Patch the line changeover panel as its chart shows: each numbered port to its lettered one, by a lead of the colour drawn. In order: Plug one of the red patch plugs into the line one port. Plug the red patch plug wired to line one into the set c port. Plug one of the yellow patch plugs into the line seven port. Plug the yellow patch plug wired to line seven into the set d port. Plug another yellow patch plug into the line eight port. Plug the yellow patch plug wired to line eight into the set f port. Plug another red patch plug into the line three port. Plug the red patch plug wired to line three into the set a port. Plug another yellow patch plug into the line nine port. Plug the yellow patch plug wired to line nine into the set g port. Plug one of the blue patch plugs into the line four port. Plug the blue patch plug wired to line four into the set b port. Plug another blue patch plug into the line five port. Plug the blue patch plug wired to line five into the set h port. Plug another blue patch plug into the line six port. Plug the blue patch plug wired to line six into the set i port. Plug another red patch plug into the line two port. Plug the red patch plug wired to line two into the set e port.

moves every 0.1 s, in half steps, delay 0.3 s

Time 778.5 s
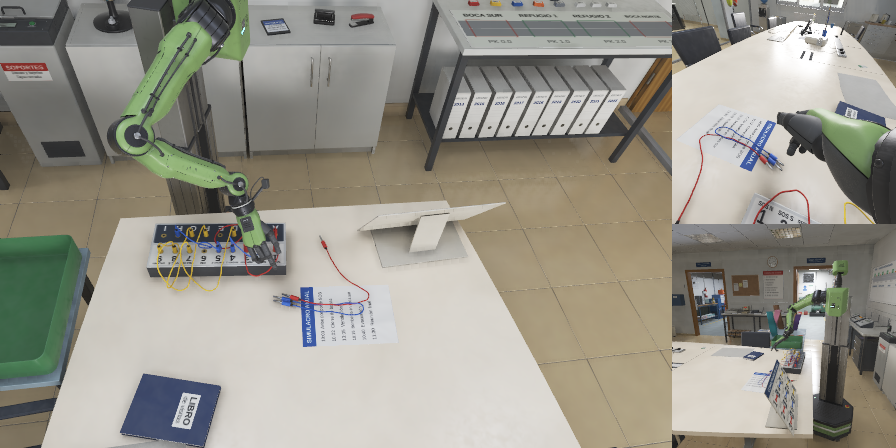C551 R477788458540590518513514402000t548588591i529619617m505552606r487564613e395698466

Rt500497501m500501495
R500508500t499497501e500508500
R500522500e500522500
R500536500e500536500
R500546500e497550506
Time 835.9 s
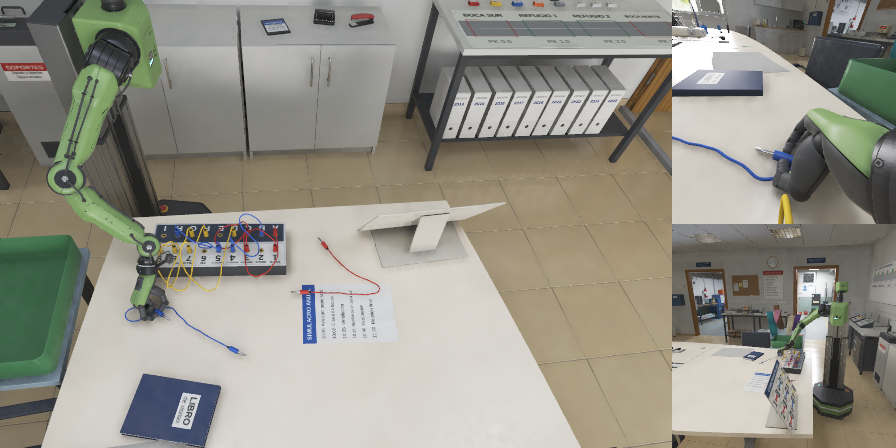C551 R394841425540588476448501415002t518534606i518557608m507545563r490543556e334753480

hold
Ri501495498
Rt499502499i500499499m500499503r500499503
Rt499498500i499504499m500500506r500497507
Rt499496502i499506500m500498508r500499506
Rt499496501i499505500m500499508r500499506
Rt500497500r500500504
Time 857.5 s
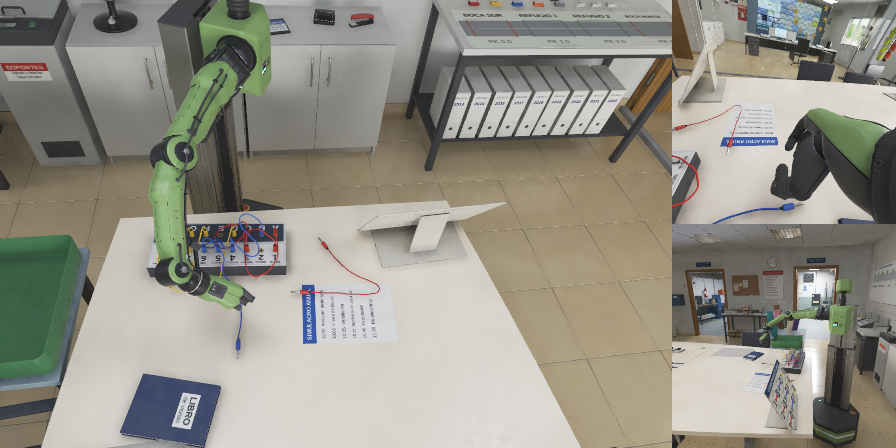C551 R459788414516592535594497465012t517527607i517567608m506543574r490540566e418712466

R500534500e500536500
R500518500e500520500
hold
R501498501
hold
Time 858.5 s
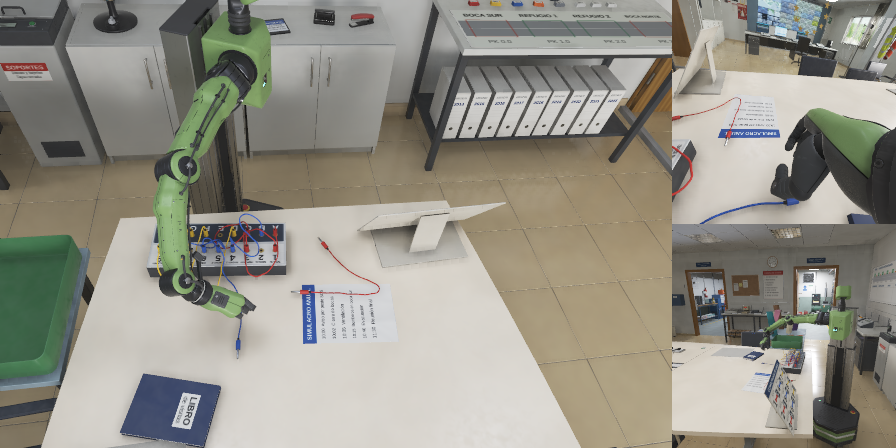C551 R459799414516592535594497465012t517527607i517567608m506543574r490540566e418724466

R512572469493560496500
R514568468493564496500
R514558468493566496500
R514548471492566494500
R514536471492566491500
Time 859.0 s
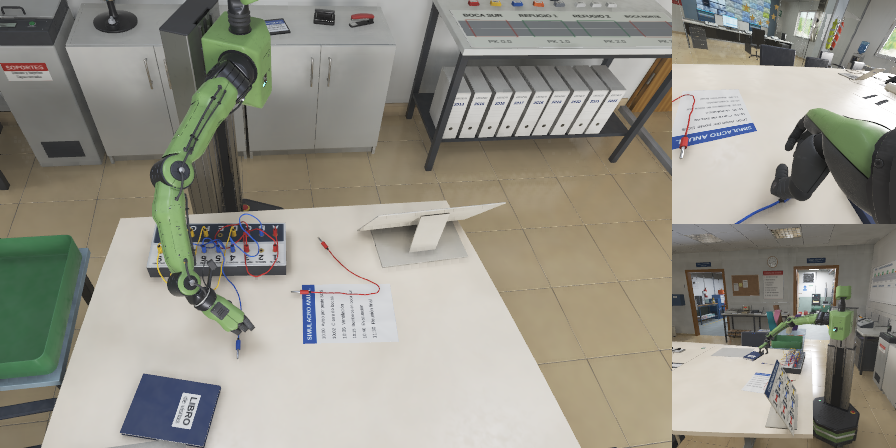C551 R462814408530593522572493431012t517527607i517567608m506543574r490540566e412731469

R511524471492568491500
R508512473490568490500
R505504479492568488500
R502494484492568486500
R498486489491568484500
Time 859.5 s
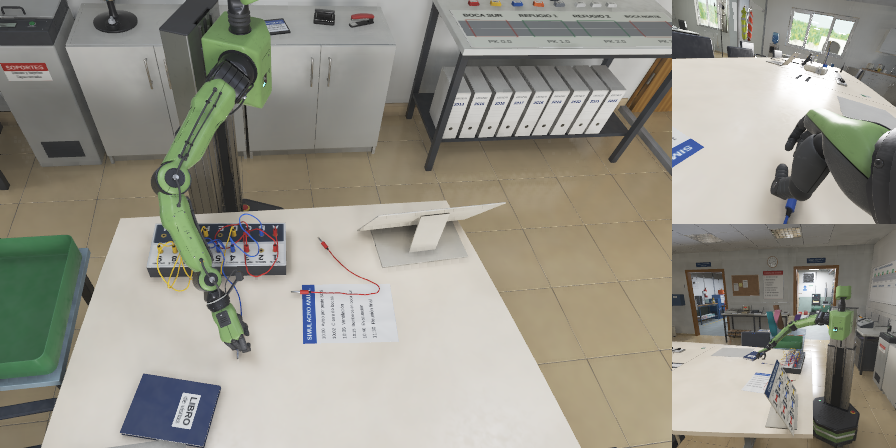C551 R466826398541591494518485403012t517527607i517567608m506543574r490540566e409742473

R492482497489568486500
R489482505492568486500
R484484518492566486500
R479488530492566486500
R474498549495568486500
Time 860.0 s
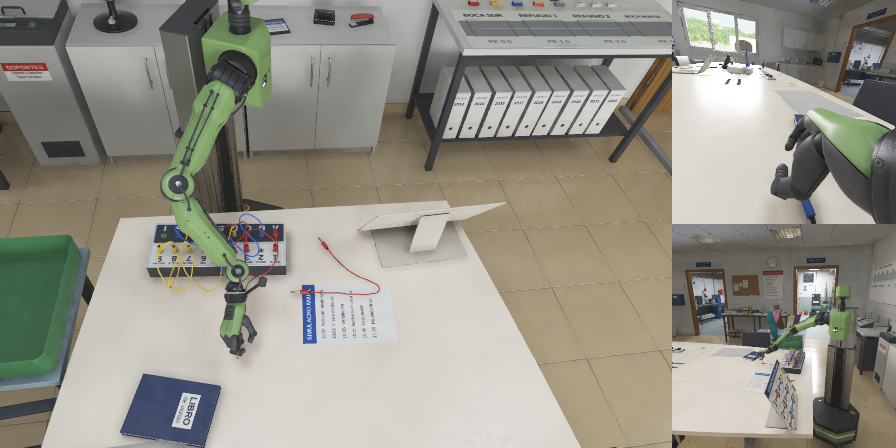C551 R466824394538583460454480414012t517527607i517567608m506543574r490540566e412751476

R471512566498568489500
R472520576500562494500
R478522579502552496500
R482520566501540499500
R487514548503528500500
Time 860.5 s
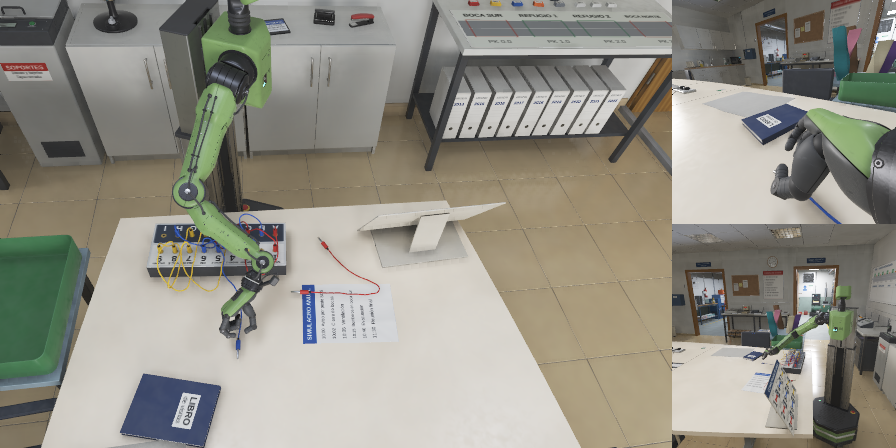C551 R459823403515577438409486460012t517527607i517567608m506543574r490540566e419762481

R494508525501514501500
hold
hold
R500500500
hold
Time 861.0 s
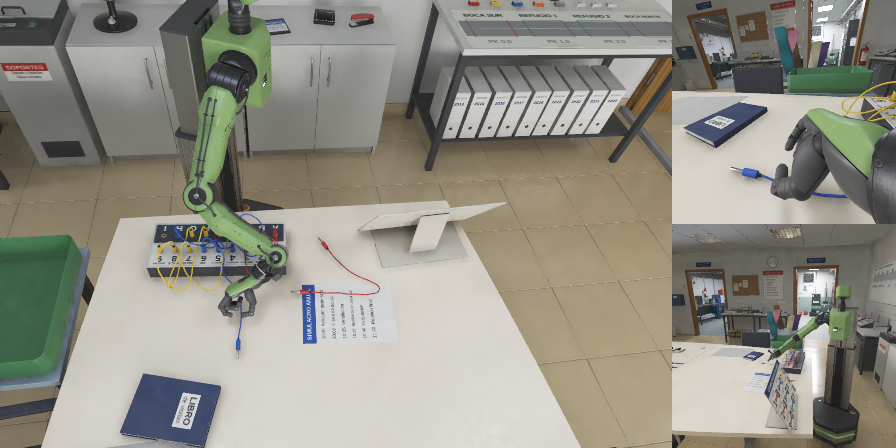C551 R455827418496577437401488491012t517527607i517567608m506543574r490540566e423770486

hold
hold
R500500497
hold
R500500500
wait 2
R503510486501500499500
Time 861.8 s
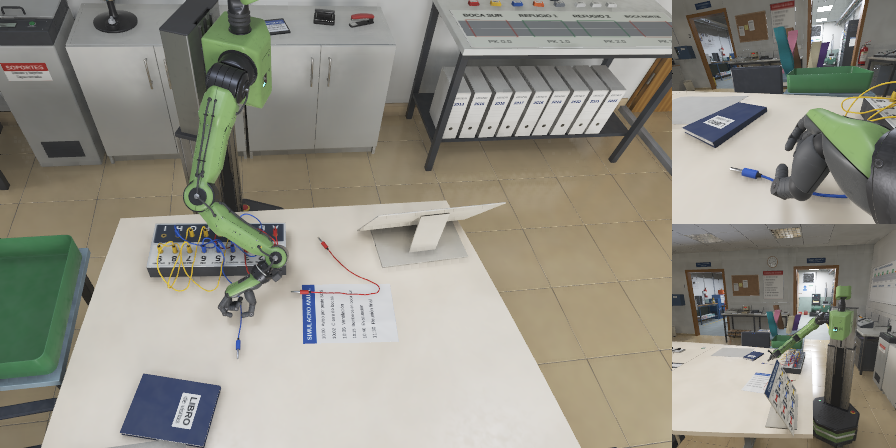C551 R455827418496578437401488491012t517527607i517567608m506543574r490540566e424770486

R505520470504498496500
R507526461506498495500
R507528458507498493500
R507524463506498495500
R505520470506498495500
R504516475504500496500
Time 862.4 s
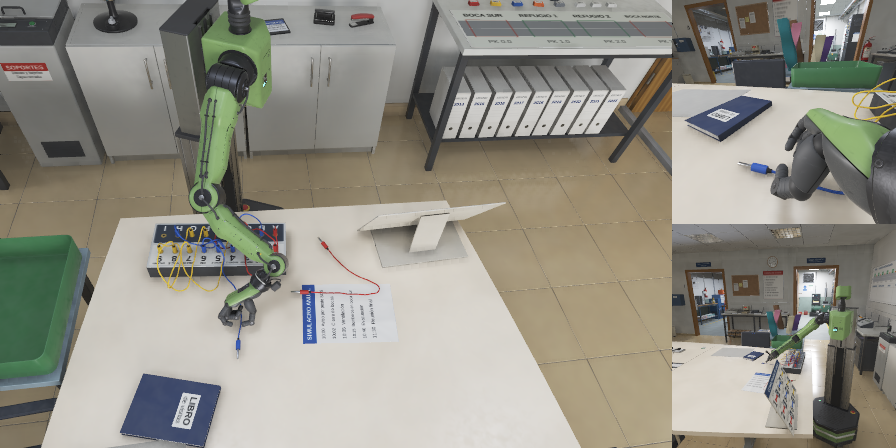C551 R456832411499580440401491490012t517527607i517567608m506543574r490540566e428771486

R502514479504500496500
R502516484503498494500
R503518489503498494500
R502520493503500494500
R500518494503500494500
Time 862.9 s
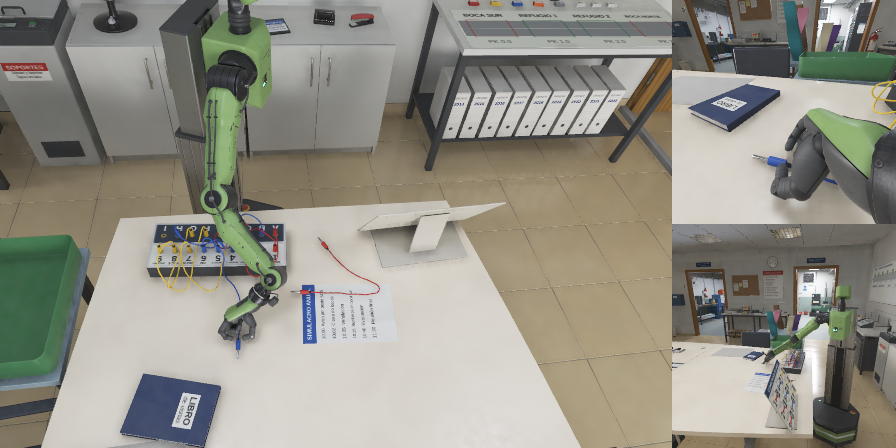C551 R457837404503583444401497489012t517527607i517567608m506543574r490540566e436770485

R500512497
hold
hold
hold
Rt500503500i500496500
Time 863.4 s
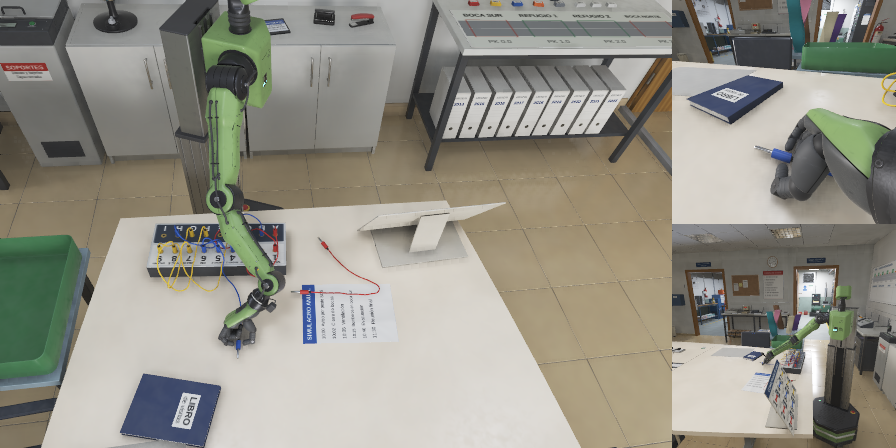C551 R457841402507584446401501488012t517528606i517567608m506543574r490540566e441770485

Ri501495500
Rt500503500
Rt500503500i501495500
Ri500495500
Rt500503500i500495500
Rt499503500i500495500
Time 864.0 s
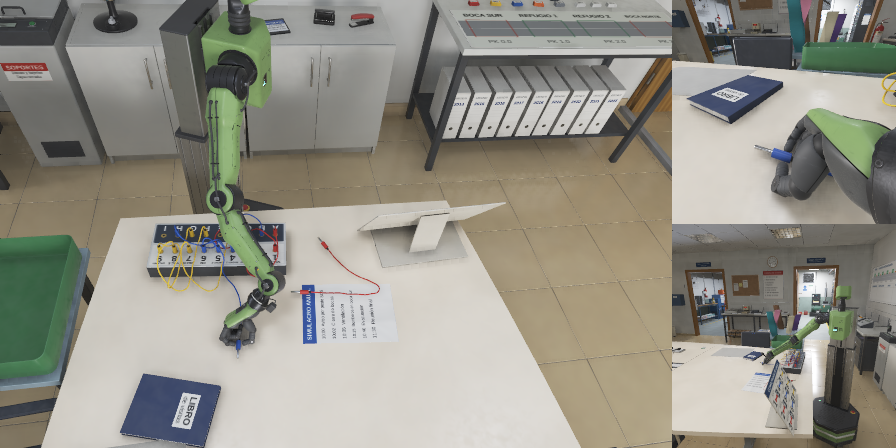C551 R457841402507584446401501488008t518530606i518562608m506543574r490540566e441770485

Rt499500499i500499499
Rt500503498i501496498m500500498r500500498
Rt500505498i501495498m500500497r500500497
Ri501495498m500500497
Rm500500497r500500497
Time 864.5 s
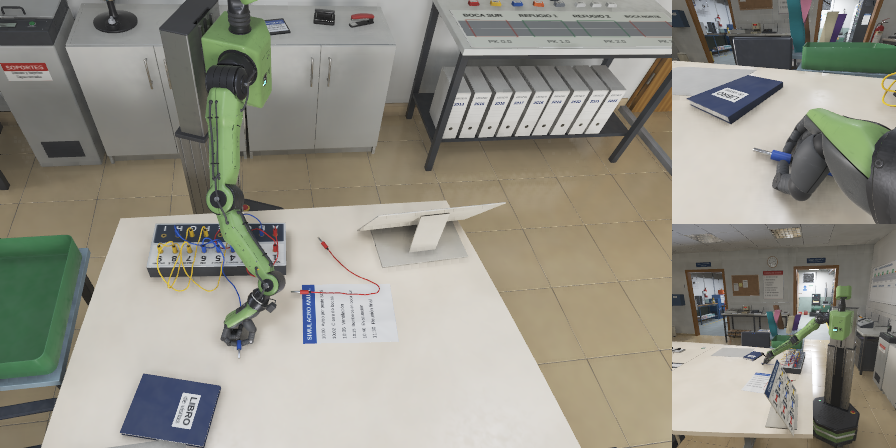C551 R457841402507584446401501488003t518532607i518558608m506543574r490540566e441770485

Ri501495498m500500497r500500497
Rm500500497
Rt500504498m500500497r500500497
hold
R499494501m500500497r500501497e497494500
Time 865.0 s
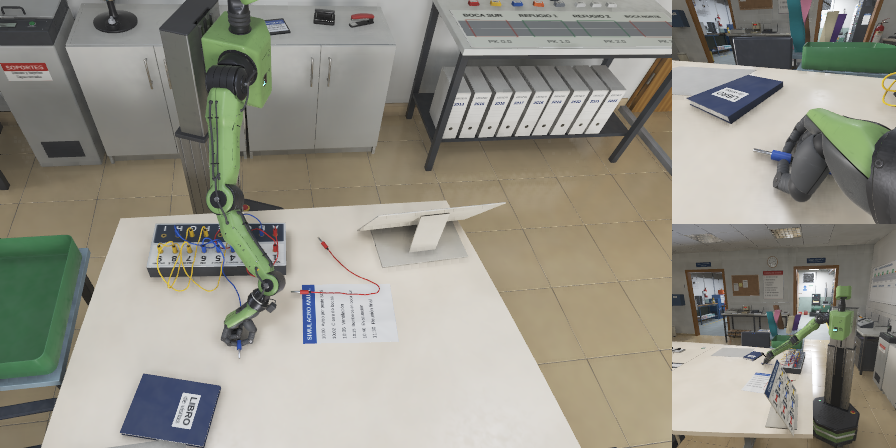C551 R457841402507584446401501488002t518533606i519558608m506543570r490540562e441770485

R499482501e497482500
R499468501m500500497r500501498e497468500
R499456501t500502499i500497498m500501499r500502499e497460500
R499446501t500501499m500501501r500501501e496454498
R499444501m500501503r500500502e493454498
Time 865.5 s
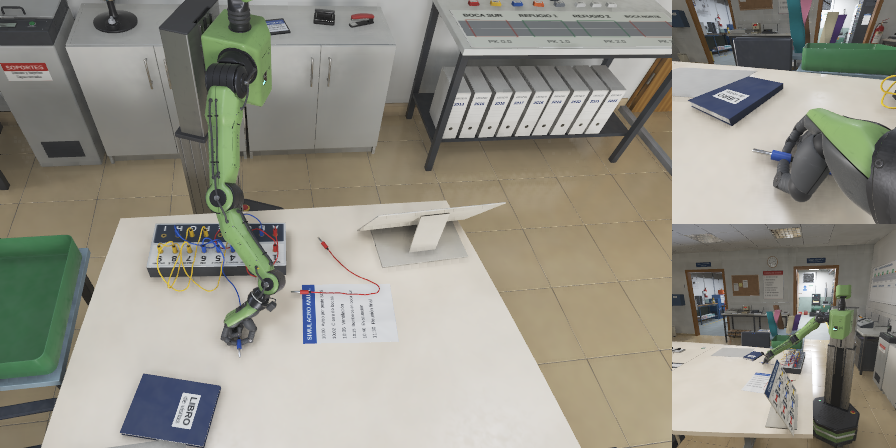C551 R458839402507584446401501488002t518534606i519558608m506543565r490541557e441769485

R499448501m500500503r500499503e496456498
R499452501e499456499
R500454500e500456500
R500454500e500456500
R499454501e500456500
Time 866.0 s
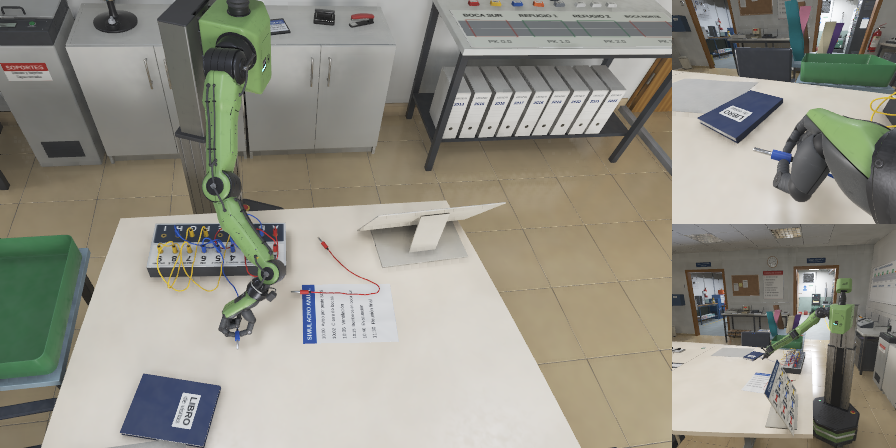C551 R457825402506584445401500489003t518534606i518558608m506544567r490542559e440756485

R499454501e497456500
R499454501e497456500
R499454501e500456500
R499460501e501458501
R500472503e504464502
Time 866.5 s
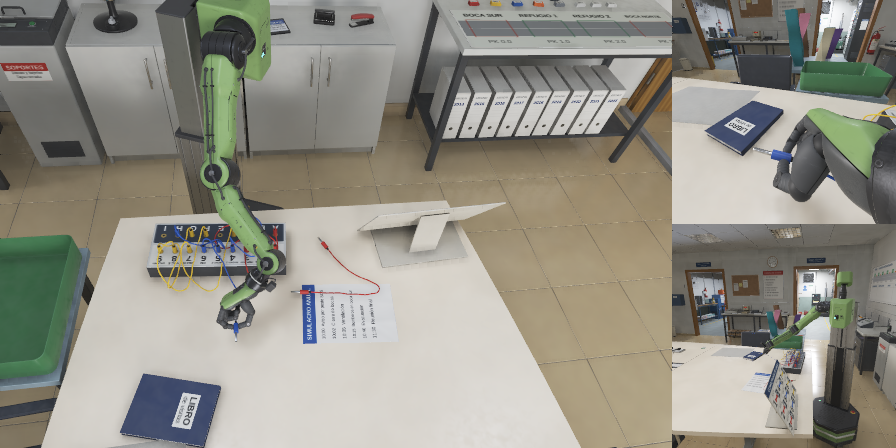C551 R457812402506584445401500489002t518534606i518558608m506544567r490542560e440744485

R500486503
R500496500
hold
hold
hold
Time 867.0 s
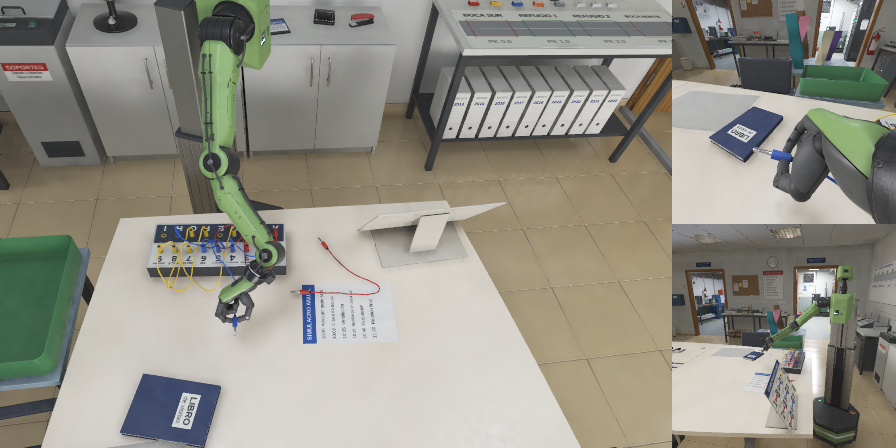C551 R457805403507584446401501488002t518534606i518558608m506544567r490542560e440734485

hold
B495500499
B482500496
B467500492
B455500489
B450501487
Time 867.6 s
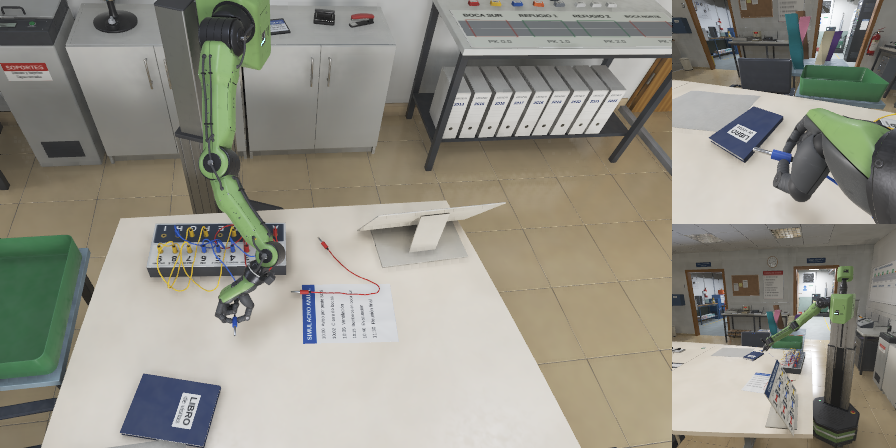C551 R457805402507584446401500488002t518534606i518558608m506544567r490542560e440734485

B451501487
B460500491
B475500496
hold
hold
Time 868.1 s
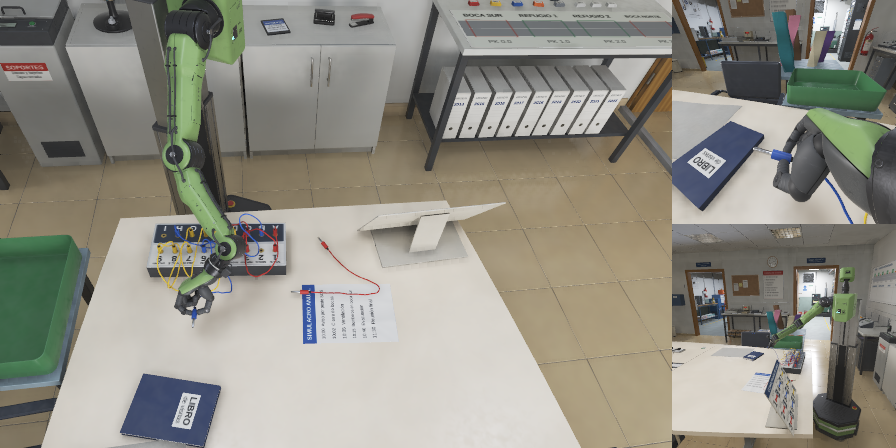C551 R426805407505584445400501493002t518534606i518558608m506544567r490542560e413734491

hold
hold
hold
hold
hold
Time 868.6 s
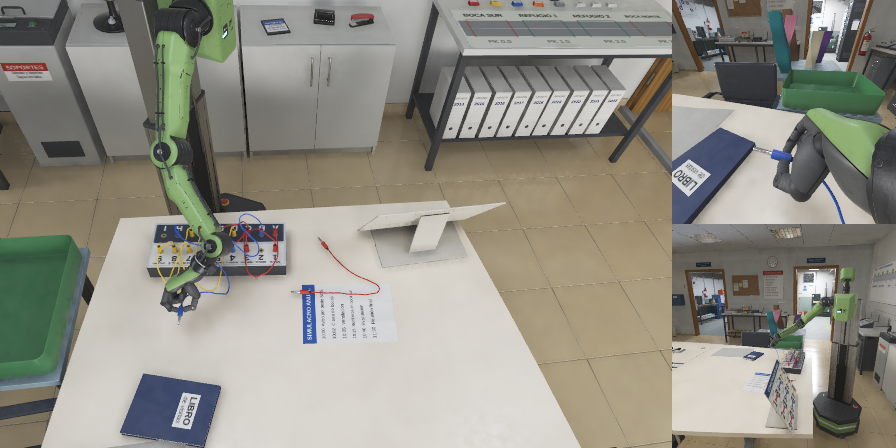C551 R420805409504584446400500493002t518534606i518558608m506544567r490542560e406734492

hold
R499506493503486503500t499502499i501495498m500500501r500500501
R493512487504472504500t500505498i502492497
R489518480507456507500t500509496i502489495m500500499r500500499
R491522476508442512500m500500497r500501497
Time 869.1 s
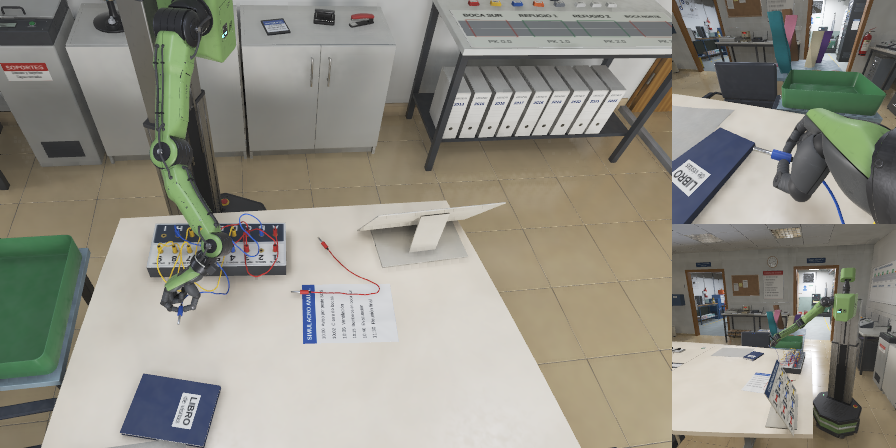C551 R419805409504584446400501493002t518534606i518558608m506544567r490542560e406734492

R494522479508436514500t501511494i502489493
R493520484508432517500t502514493i503487492m500500497r500501497
R492516488506430519500t502516492i502486491m500501498
R495512494504430519500t503517490i501484490
R496510501502432520500t503519489i504483489m500501499
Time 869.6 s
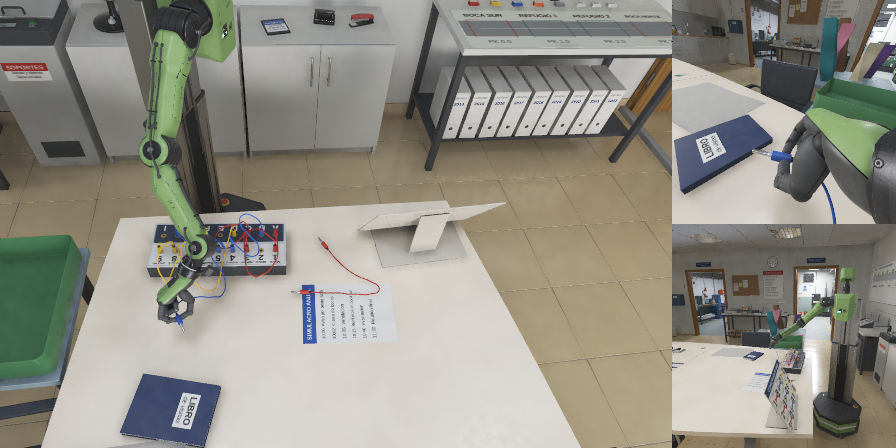C551 R418810404518588456413494451002t517534606i520557608m506544565r490542558e398734493

R496506504501432521500t503521487i504481487
R497502508498432521500t503519488i504482488
R495500513498432521500t503520488
R497496517495432521500t503516491i503485491m500500499r500501499
R495494521494432520500t502513493i502488493
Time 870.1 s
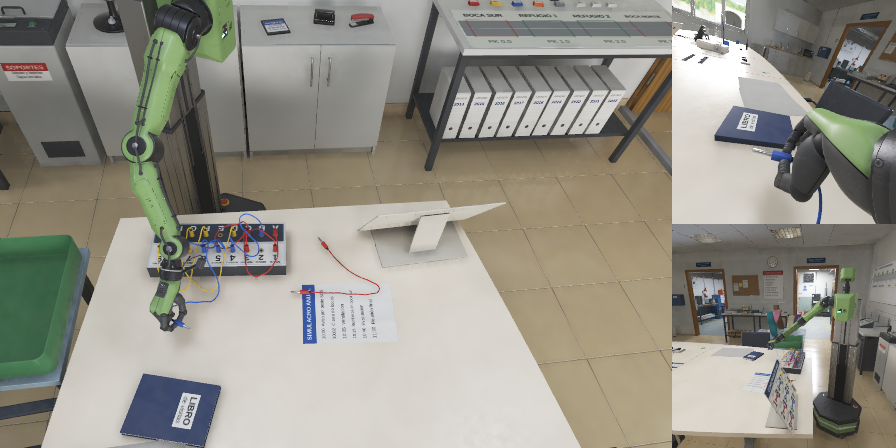C551 R416814403523594474464483408001t517534606i519556607m506545563r490543556e387731493

R496490525491432520500t502511494i502489494
R496488528491434520500t502512494
R495486532490434518500t502511494
R493482534487432518500t502512494
R495480535484432515500t503514492i502487492
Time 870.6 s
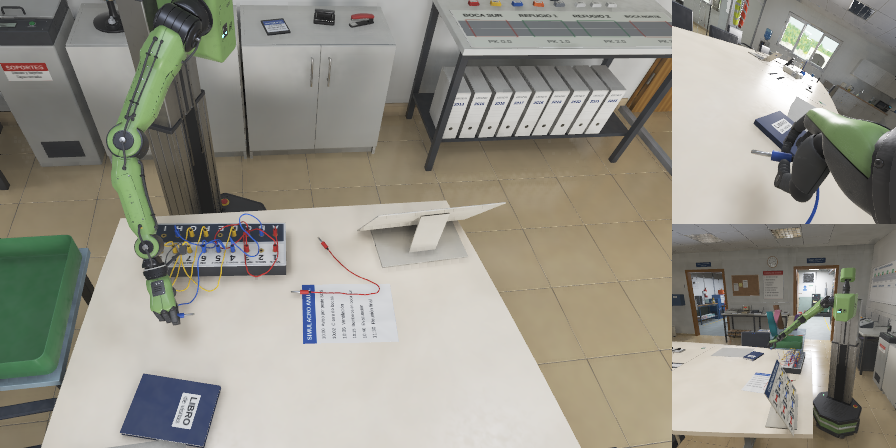C551 R415813408517597482530477407002t517534606i521556608m506545562r490544555e378726492

R496478539484432512500t503516491i502485491
R494474541483432511500t503518489i503483489m500500501
R494472544481432509500t503520487i504482488
R494472544479432506500t504521487i504481487
R493470545479432504500t503521487
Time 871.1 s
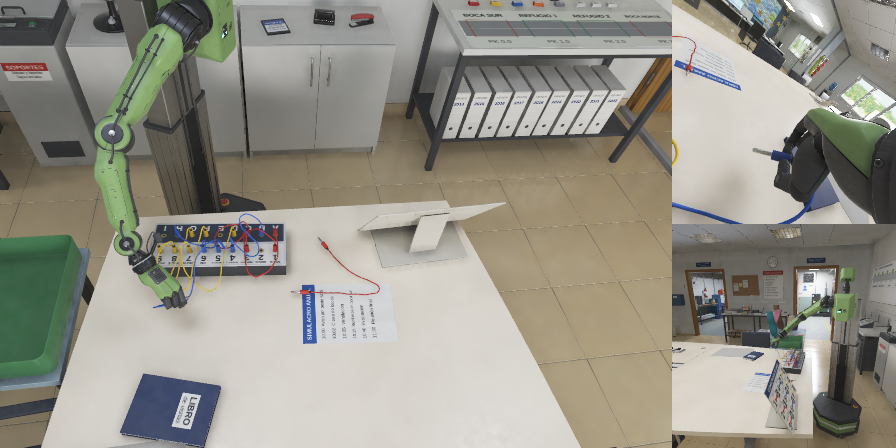C551 R414808418514597478582476448002t517534606i519556608m506545562r490544555e372719490

R493468548479432501500
R493468551476432498500
R491468552476434495500
R487468556476434492500
R484470562476434487500
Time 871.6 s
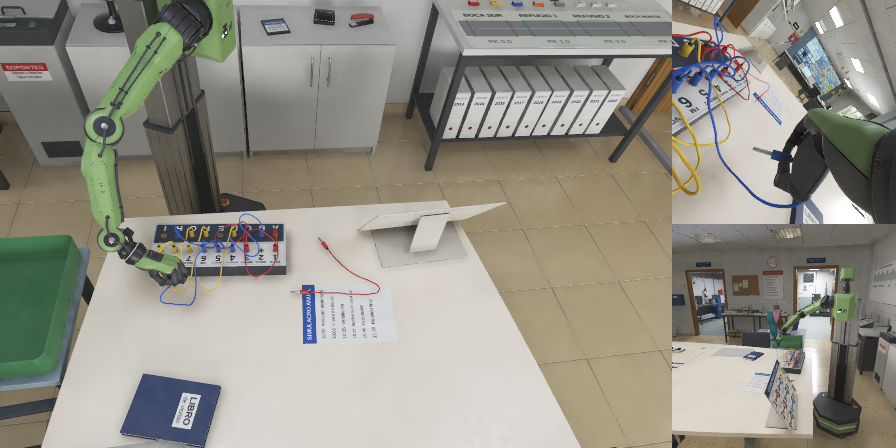C551 R412801429526592471596477514001t517534606i519556608m506545563r490544555e368712488

R479472569475436482500
R472478578475438477500
R462484591477442472500
R447494602477452470500
R439502610478462468500
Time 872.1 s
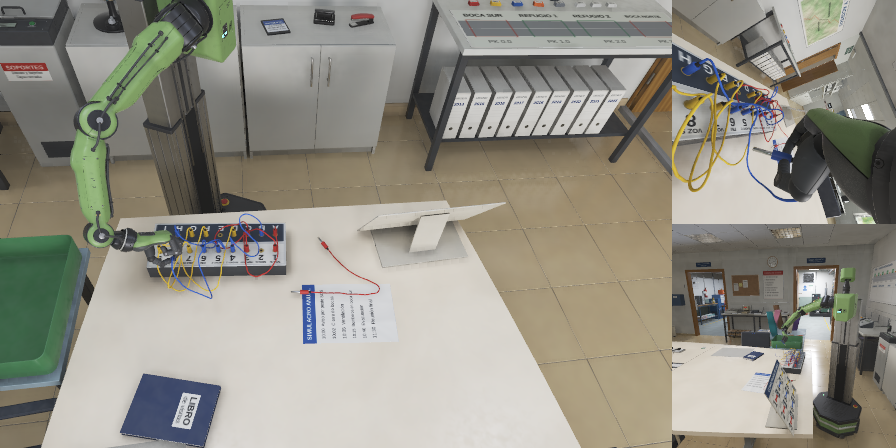C551 R409792445553581474566480572001t517534606i519556608m506545563r490544555e365705487

R434510614480476470500
R436516613481488471500
R449530595479504478500
R464544572481516488500
R483548543489522497500t503519488i504482489
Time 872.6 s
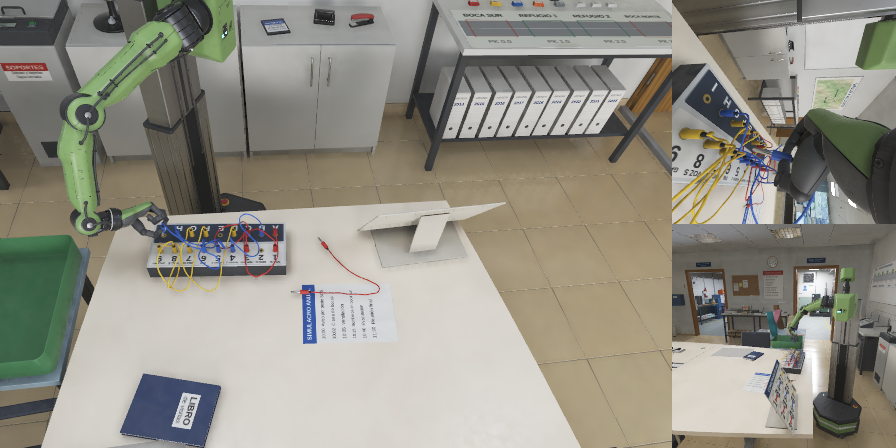C551 R396791473581557485527487595001t517534606i519556608m506545563r490544555e355704494

R497546517497522500500t503520487i504482488
R501528501500514503500t503521486i504481487
R501510499t503517490i504484490m500500499
Rt502514492i502487492
Rt502510495i502491495
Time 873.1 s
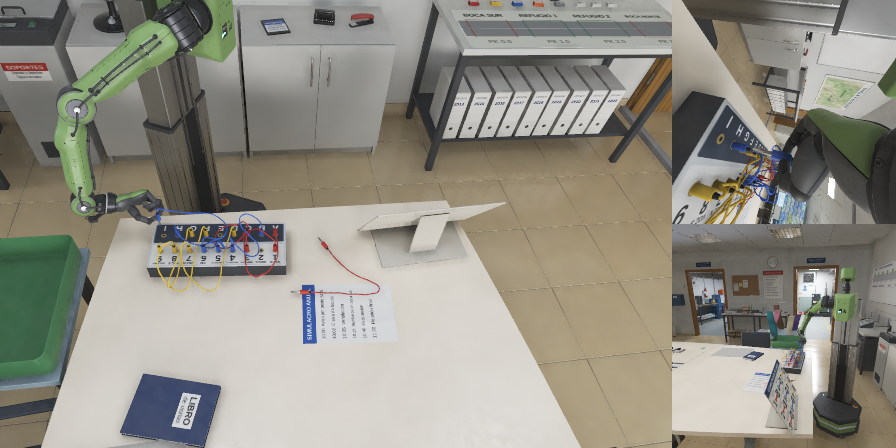C551 R388801489583545467538496592001t517534606i519556608m506545563r490544555e344713510

hold
hold
hold
hold
R500510500501506499500
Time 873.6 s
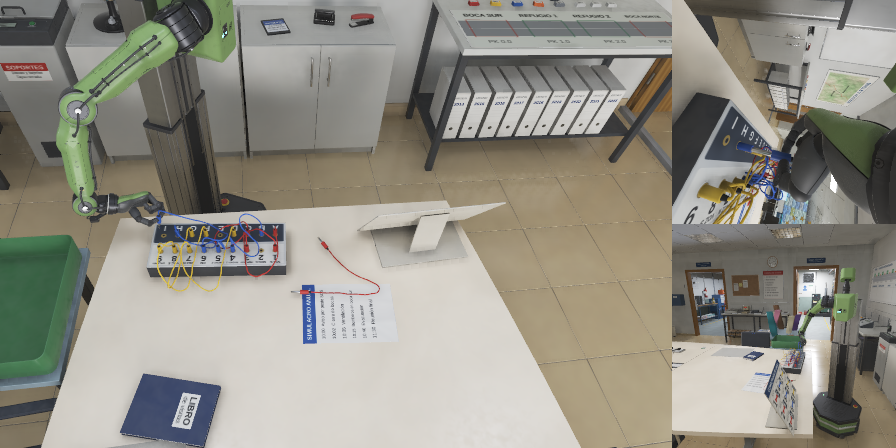C551 R388802489582546466540496592002t518534606i520557608m506545562r490544555e344713510

R499522501501512499500
R496530501503516500500
R496534501503518503500
R499532501501516501500
R500524500500512500500
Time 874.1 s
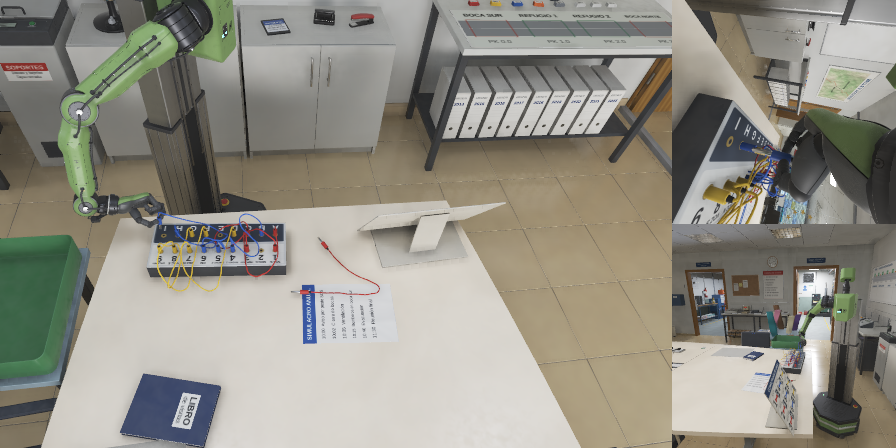C551 R387805488581546462544496590002t518534606i519557608m506545562r490544555e344716513

R500512500
hold
hold
hold
hold
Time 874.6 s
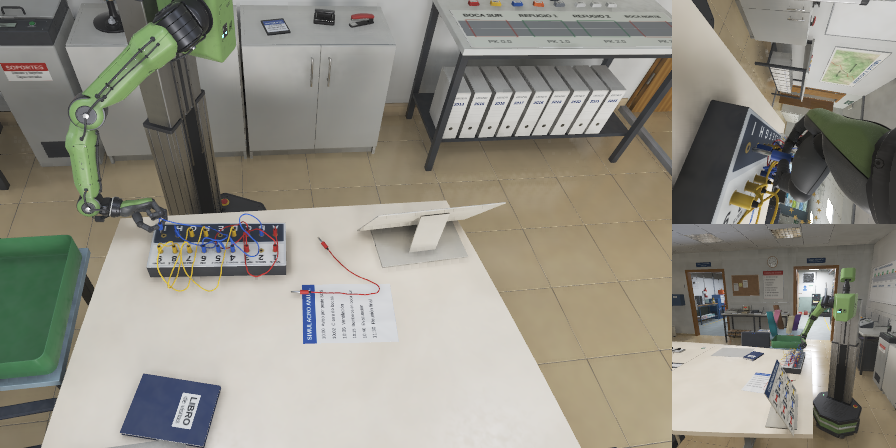C551 R387812488576547454555495584002t518534606i519557608m506545562r490544555e346723518

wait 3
R500502500500504497500
R499506501503506494500
R500510503502506496500
R500512500500506500500
R500510500500506500500
R500508500
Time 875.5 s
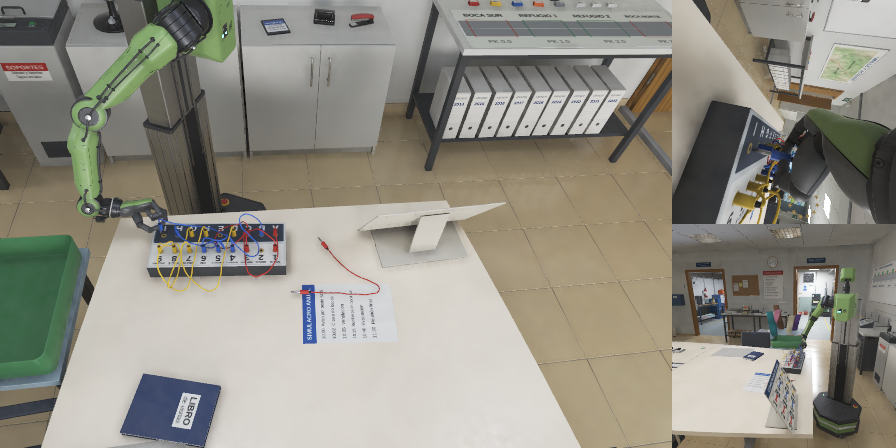C551 R386812488575545452557492582002t518534606i519557608m506545562r490544555e347725519

Rt503512494i502488494m500500501
Rt504514492i502486492
R499504499t504516491i501484490
Rt505517490i500482487
Rt506519489i503481487
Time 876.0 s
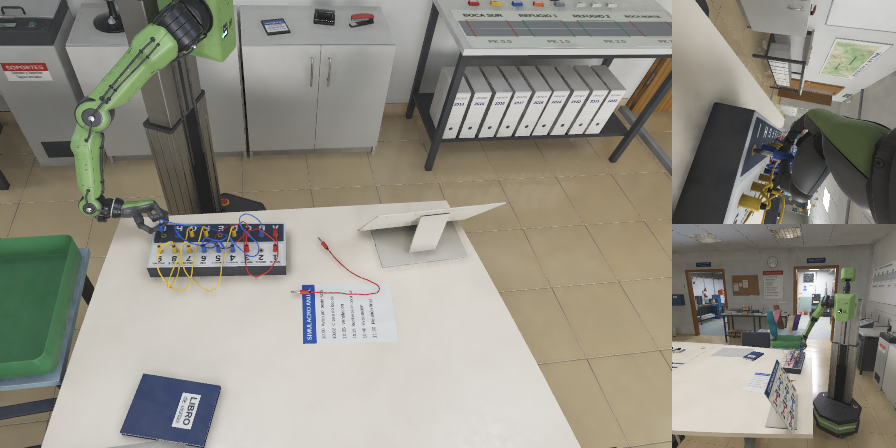C551 R387814488574545450559492580001t516535606i523557609m506545562r490544555e348727520

Rt506520488
hold
R500492500501498499500
R500484500503494497500
R500486500t506519489i504482488
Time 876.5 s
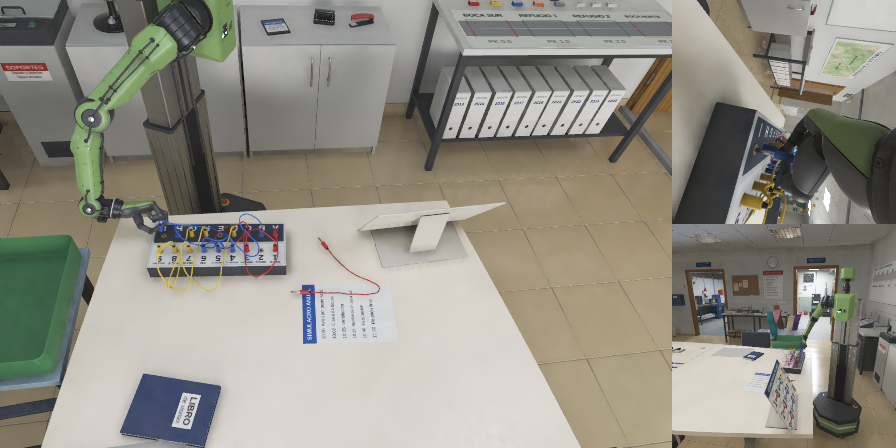C551 R386814488574545450559493580001t515535605i518557608m506545563r490544555e348727520

Rt505514493i503486492m500500499
Rt504510496i502490495r500500499
Rt503509496
Rr499500500
Rr500500501
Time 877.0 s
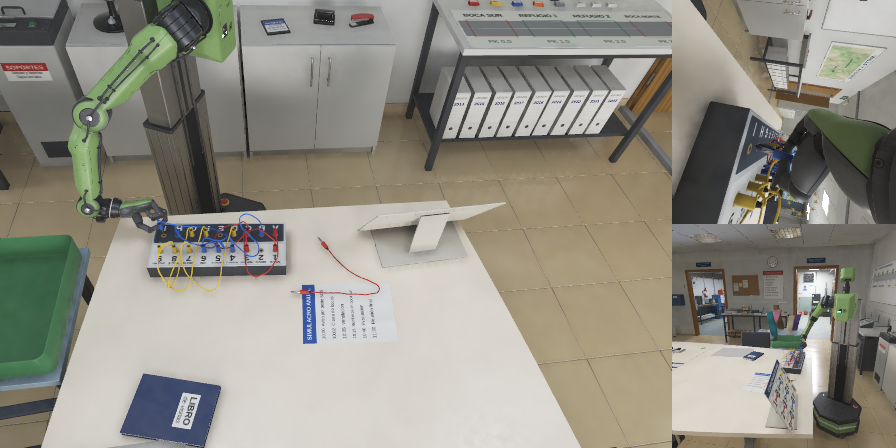C551 R386812488576545452557491582001t518535606i518557608m506545562r490544555e347726519

R501500501497498500500
R501500501489494505500
R500500500481490509500
R500502500478490512500
R500502500481490512500
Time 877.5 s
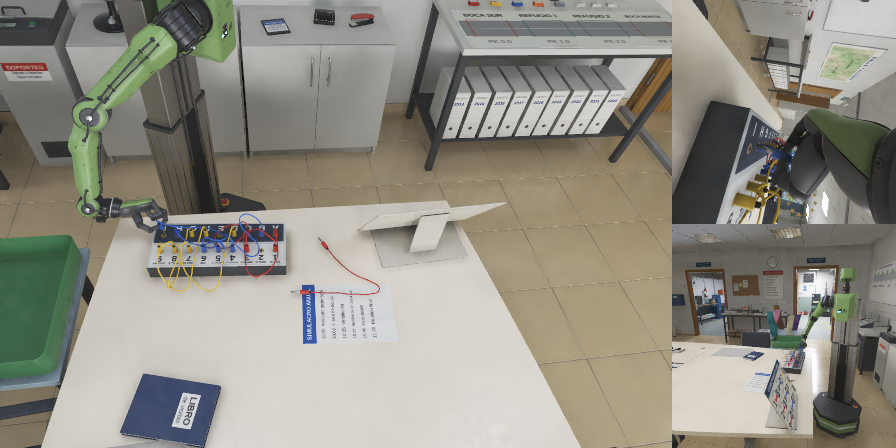C551 R387812488576544452556493582002t519534606i519557609m506545562r490544555e347726519

R500500500490494507500
hold
hold
hold
hold
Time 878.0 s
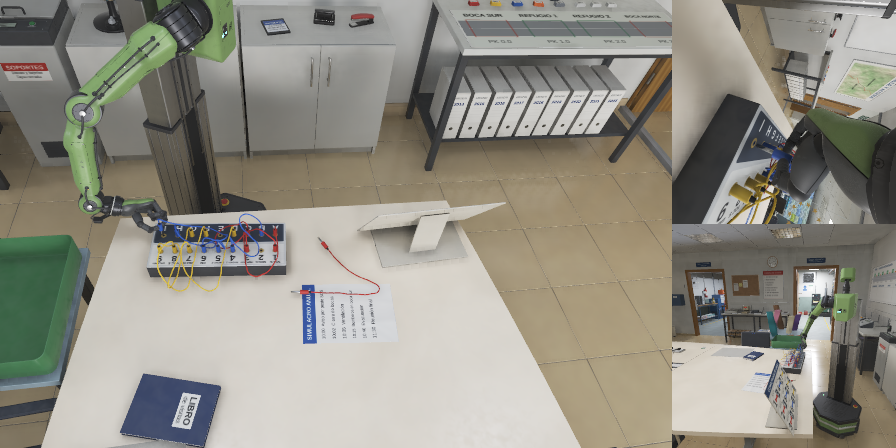C551 R387812488576544452550510586002t519534606i519557609m506545562r490544555e344720517

R501502501498500504500
R501506501497498508500
R501508501498500507500t500509496i502489494m500500501
R503510500500504503500
R501508499
R500506500500504500500
R497506500t502511495i502487492
Rt503514493i503485490
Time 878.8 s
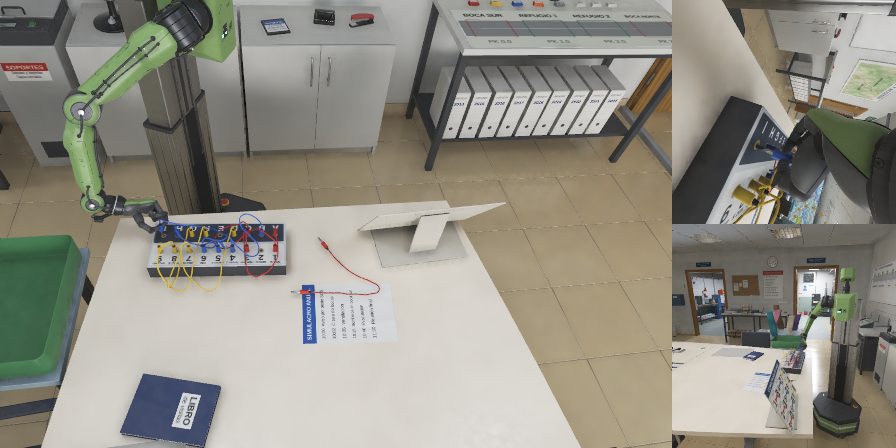C551 R387814488574546451550513586002t518534606i519557609m506545563r490544555e344719517

Rt504515492i503483488
Rt504517491i502481486
Rt504519490i504480486
Rt505520489i505480485
hold
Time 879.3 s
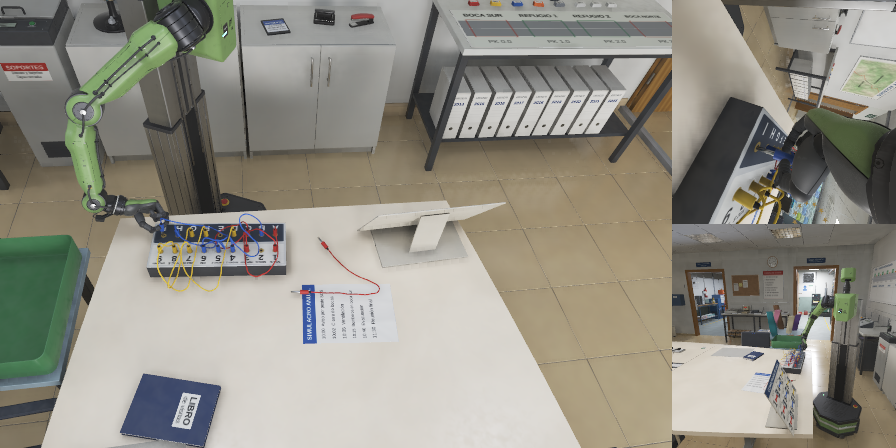C551 R387815489573546450551512585001t517535605i519557608m506545563r490544555e344720518

R499498496499498501500
R499494496499496501500
R501492499500496500500
R503494503500496500500t503518491i504481487
R503496503t502514494i503485490m500500499
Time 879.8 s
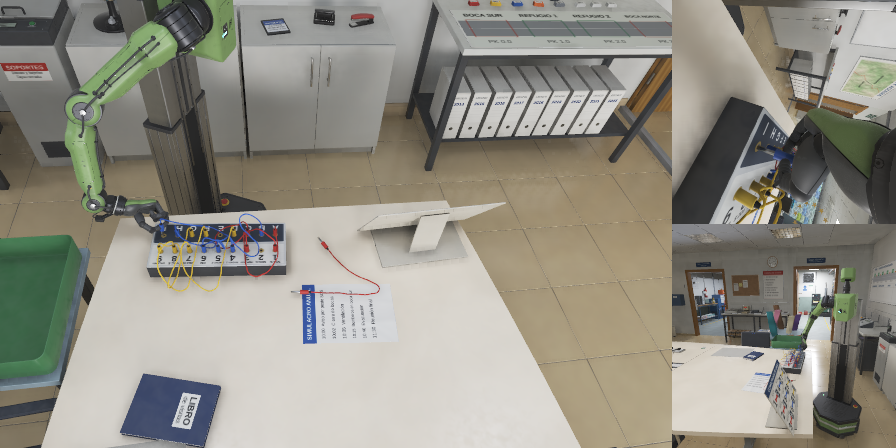C551 R387815488573546450551513585001t517535605i518557608m506545563r490544555e344720517

Rt502509497i502489493r500500499
hold
hold
Rr500500501
R501500501
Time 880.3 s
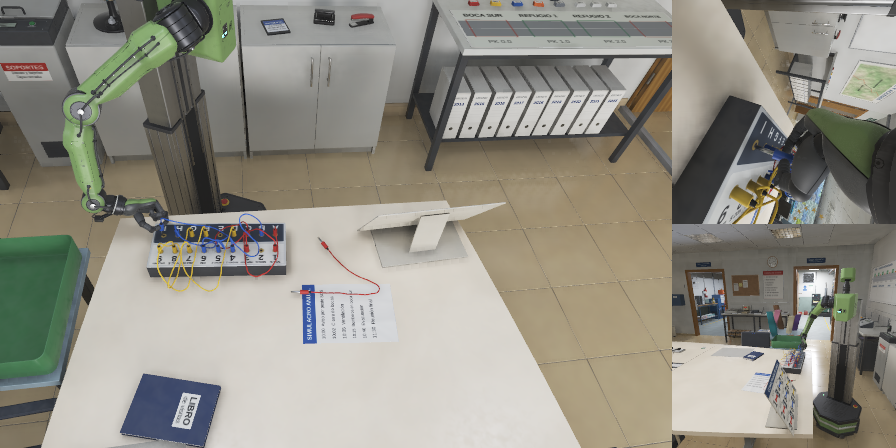C551 R387813489574547452548513586002t517534606i518557608m506545562r490544555e343718516

R503500503
hold
hold
hold
R500502503500502500500
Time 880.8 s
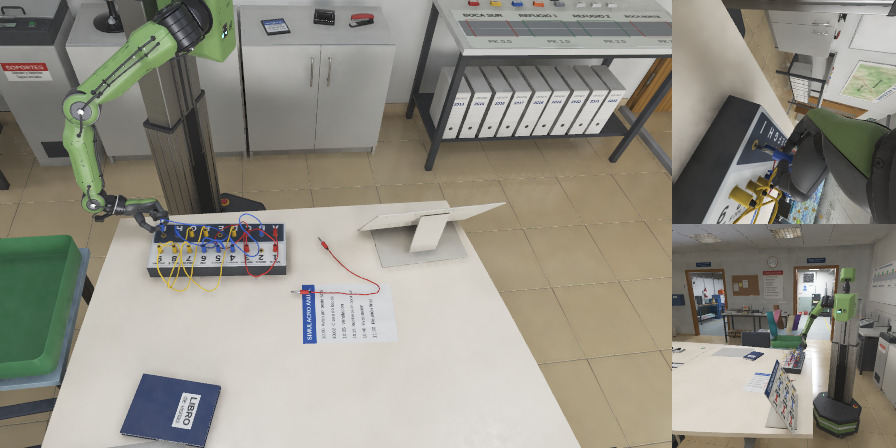C551 R388813489574546452548513587002t518534607i518557608m506545562r490544556e343718516

R500504503
R501506501500504500500
R501506501
R501506501500502500500
R500504500500502500500
hold
